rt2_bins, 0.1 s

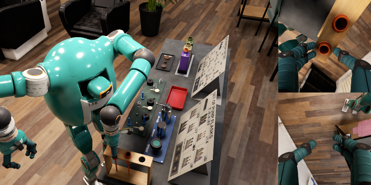R 269 -434 1092, 0 0 -100, -26 97 0, 36, tips 0 -27 145, 12 26 147, -12 26 147. L 418 -133 1002, -5 3 -100, 82 -56 -6, 37, tips 0 28 146, 12 -27 147, -12 -27 147. Base. Camera 895 -448 1866, -52 51 -69, 69 72 0

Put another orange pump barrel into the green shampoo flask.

0 128 128 128 128 128 128 182 128 128 128 128 128 128 128 128 128 128 128 126 128 128 128 179 128 128 128 128 128 128 128 128 128 128 128 128
